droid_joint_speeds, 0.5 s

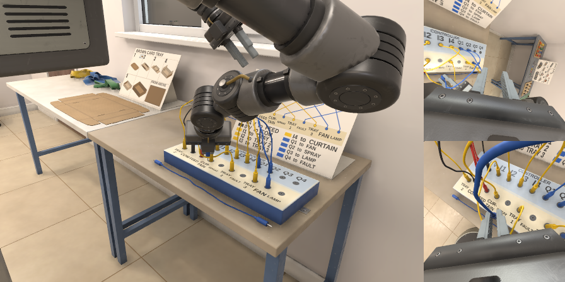R joints 59 36 -108 118 -14 -49 84, 434 -80 861, 45 46 -77, 71 -70 0, 11. L joints 88 9 -87 98 -52 -14 -3, 533 -122 1103, 24 -63 -74, -2 -76 64, 30. Torso joints 831. Base. Camera -83 -601 1208, 65 64 -40, 70 -71 1

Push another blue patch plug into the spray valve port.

[0.02, -0.09, 0.08, -0.37, -0.06, 0.30, -0.01, 1.00, 0.01, 0.00, 0.00, 0.04, -0.02, -0.05, 0.06, 0.72, 0.000, 0.000, 0.000, 0.000]
